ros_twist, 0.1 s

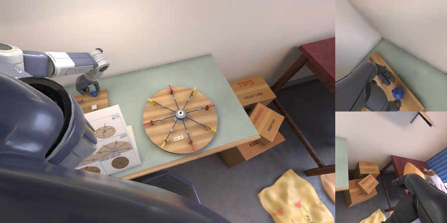R 363 -401 1252, 0 0 -100, 100 0 0, 96, tips 15 -12 123, 21 106 124, 4 106 125, -13 107 122, -28 104 102. L 361 580 832, 0 -1 -100, 46 -89 1, 40, tips 15 -19 125, 24 -75 125, 6 -74 125, -10 -40 66, -21 -39 60. Base. Head 25 62. Camera 91 27 1506, 42 20 -88, 42 -91 0

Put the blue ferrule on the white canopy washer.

right_twist: {linear: {x: 0.000, y: 0.000, z: 0.000}, angular: {x: 0.00, y: 0.00, z: 0.00}}
right_gripper: {position: 0.096}
right_thumb: {thumb_x: 0.000, thumb_y: 0.000, thumb_z: 0.000}
right_index: {index_x: 0.000, index_y: 0.000, index_z: 0.000}
right_middle: {middle_x: 0.000, middle_y: 0.000, middle_z: 0.000}
right_ring: {ring_x: 0.000, ring_y: 0.000, ring_z: 0.000}
right_little: {little_x: 0.000, little_y: 0.000, little_z: 0.000}
left_twist: {linear: {x: -0.002, y: 0.005, z: -0.057}, angular: {x: 0.00, y: 0.00, z: 0.00}}
left_gripper: {position: 0.040}
left_thumb: {thumb_x: 0.000, thumb_y: 0.000, thumb_z: 0.000}
left_index: {index_x: 0.000, index_y: 0.000, index_z: 0.000}
left_middle: {middle_x: 0.000, middle_y: 0.000, middle_z: 0.000}
left_ring: {ring_x: 0.000, ring_y: 0.000, ring_z: 0.000}
left_little: {little_x: 0.000, little_y: 0.000, little_z: 0.000}
cmd_vel: {linear: {x: 0.000, y: 0.000}, angular: {z: 0.00}}
head: {pan: 0.00, tilt: 0.00}
